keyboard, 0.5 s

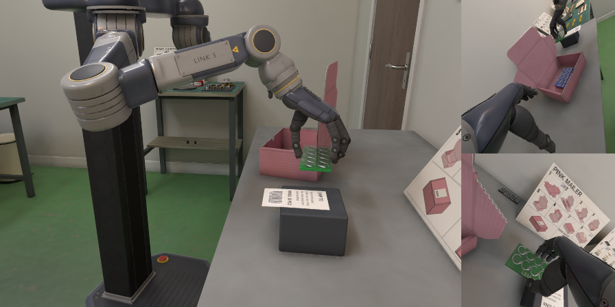R 169 228 683, 1 100 0, 97 -1 -23, 53, tips 16 15 124, 21 82 125, 4 83 125, -13 83 122, -28 79 109. L 167 193 1197, 9 98 -15, -52 17 84, 96, tips 15 12 123, 21 -106 124, 4 -106 125, -13 -107 122, -27 -101 104. Base. Camera 1158, 0 32 95, 100 1 0

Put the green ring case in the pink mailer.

R> a67 r1 w94 e3 x15
